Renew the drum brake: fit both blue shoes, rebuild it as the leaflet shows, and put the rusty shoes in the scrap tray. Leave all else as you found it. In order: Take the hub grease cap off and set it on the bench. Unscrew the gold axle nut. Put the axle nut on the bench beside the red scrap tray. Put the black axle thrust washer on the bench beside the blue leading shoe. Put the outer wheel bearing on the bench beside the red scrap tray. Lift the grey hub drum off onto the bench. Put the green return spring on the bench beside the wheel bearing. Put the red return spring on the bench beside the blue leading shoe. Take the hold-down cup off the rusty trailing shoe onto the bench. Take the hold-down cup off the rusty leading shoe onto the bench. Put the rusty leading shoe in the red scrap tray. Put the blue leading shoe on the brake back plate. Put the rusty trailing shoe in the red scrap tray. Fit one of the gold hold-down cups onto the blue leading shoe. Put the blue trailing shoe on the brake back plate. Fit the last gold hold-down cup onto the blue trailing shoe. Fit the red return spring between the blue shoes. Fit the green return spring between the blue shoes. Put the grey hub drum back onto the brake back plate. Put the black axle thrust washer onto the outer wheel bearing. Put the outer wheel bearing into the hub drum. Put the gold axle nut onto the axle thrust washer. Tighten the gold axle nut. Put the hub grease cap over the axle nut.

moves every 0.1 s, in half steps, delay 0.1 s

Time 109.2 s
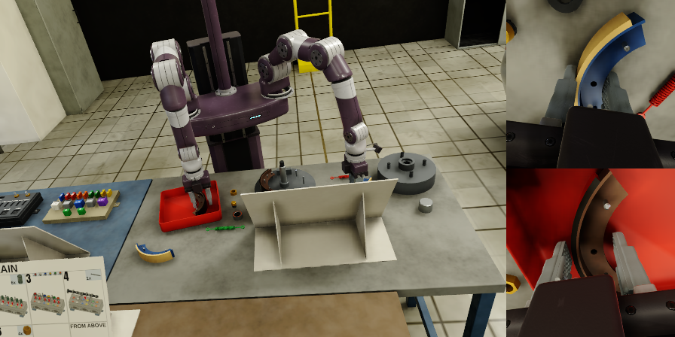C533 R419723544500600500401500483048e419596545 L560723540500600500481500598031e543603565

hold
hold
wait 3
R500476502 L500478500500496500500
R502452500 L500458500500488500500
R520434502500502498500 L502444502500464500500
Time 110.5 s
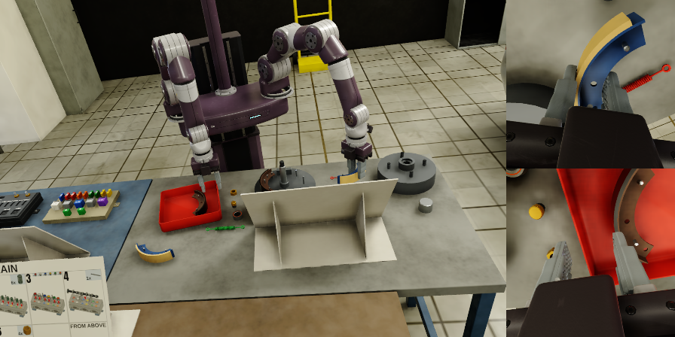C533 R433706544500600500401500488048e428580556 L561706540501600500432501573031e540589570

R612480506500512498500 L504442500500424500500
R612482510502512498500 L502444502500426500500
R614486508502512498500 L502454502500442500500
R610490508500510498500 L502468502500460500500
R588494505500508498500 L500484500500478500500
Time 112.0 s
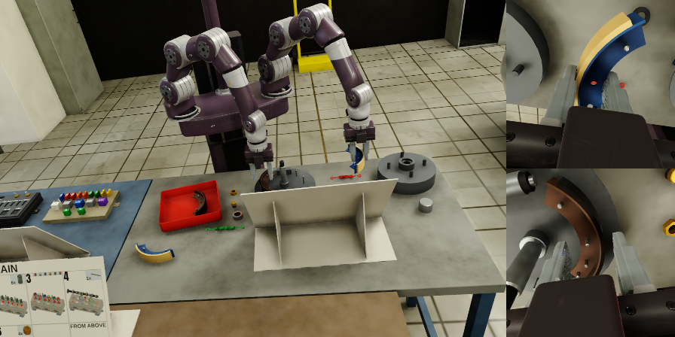C533 R478705546499600501400499504048e455584564 L563691539501600500400501505031e536579575

R498524502
hold
hold
R498498502
R498498502498500500460
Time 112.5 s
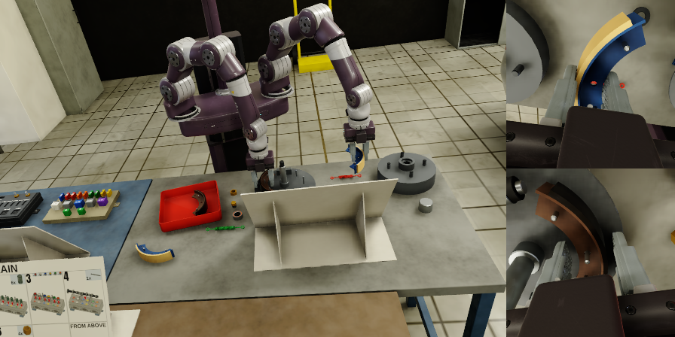C533 R478711546499600501400499504048e457589562 L563691539501600500400501505031e536579575

R498498502500500500460
R498498502500500500460
R498500502500500500490
R498498502500500500490
R498498502500500500490
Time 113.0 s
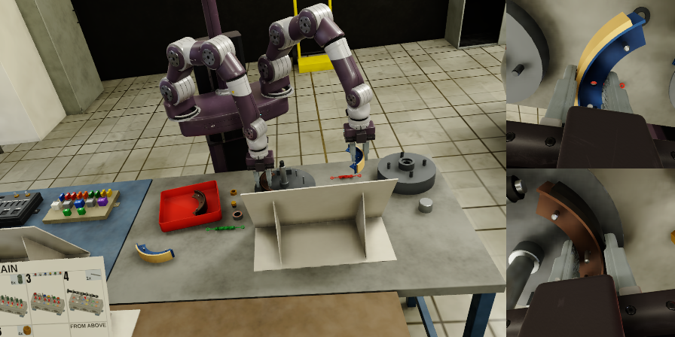C533 R478711546499600500400499505031e457589562 L563691539501600500400501505031e536579575

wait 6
R496498502
hold
hold
hold
R498474502 L490496503
R496450502 L477498504
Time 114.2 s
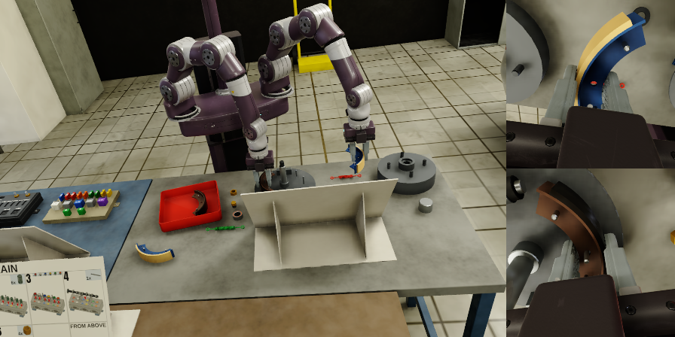C533 R478711546499600500400499505031e457589562 L563691539501600500400501505031e536579575

R482440500 L461500506500500500500
R466444498500498500500 L447502506
R436462495500496500500 L435504507
R410480494500494500500 L431504509
R398496493500492502500 L431504507
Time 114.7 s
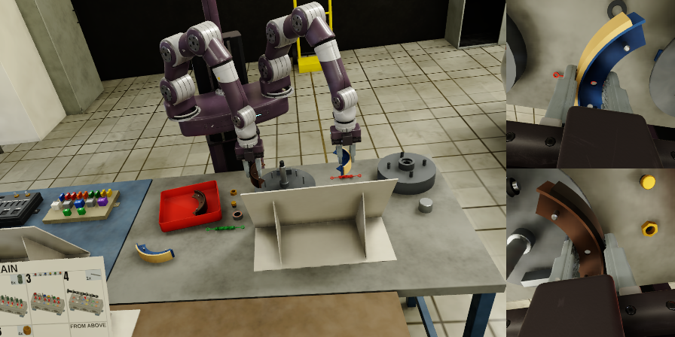C533 R468698546500600500400500502031e448578565 L550692541501600500400501505031e530577575

R394504491500492502500 L431504509
R392508493500492502500 L431504509
R392510493500492502500 L431506509
R392510493500492502500 L431508509500500502500
R392510493500494502500 L433510509
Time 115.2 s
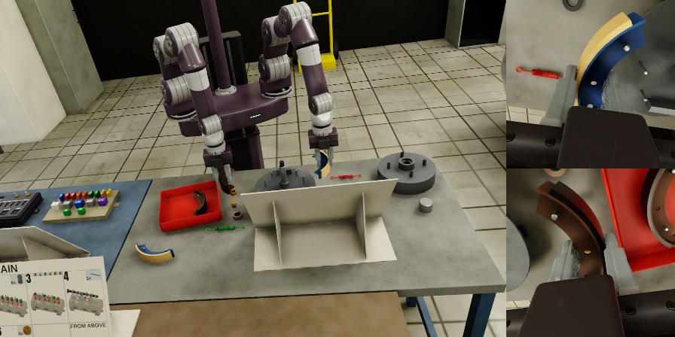C533 R440700543500600501400501494031e433575559 L532694543501600500400501505031e521575573

R392510493498494502500 L435514507
R392510493498492502500e423508486 L439520506
R392508493500492502500 L451528507
R392508493500492502500 L465530506
R396514491500492500500 L481526504
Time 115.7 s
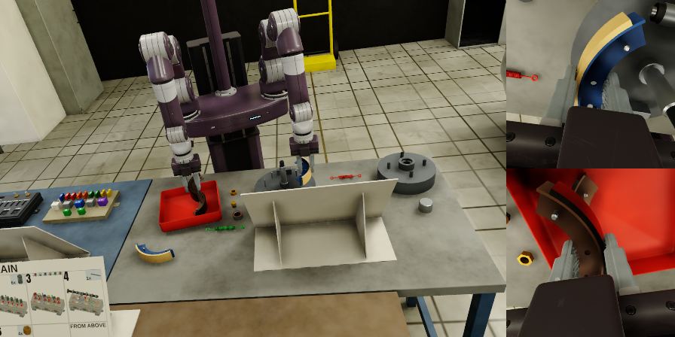C533 R412703541500600500401500488031e413577553 L517700544501600500400501505031e512578570

R402520492500494500500 L494520503
R430522493500496500500 L498508502
R458522496 L500500502
R482512498498498502500
R496502500
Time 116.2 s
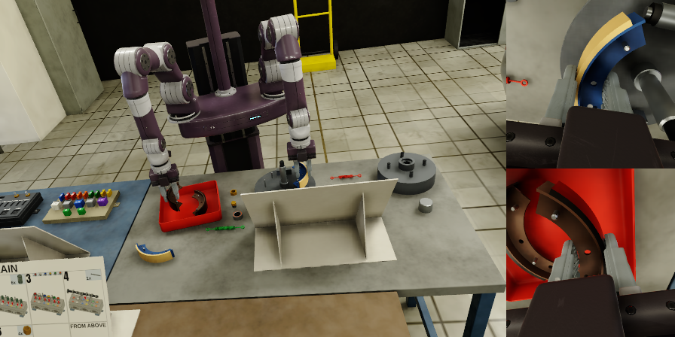C533 R393710540501600501401501483031e395582546 L515704544500600500400500505031e511581567

Re512506539
Re509506531
Re509504531
Re507506529
R500498502e509506529
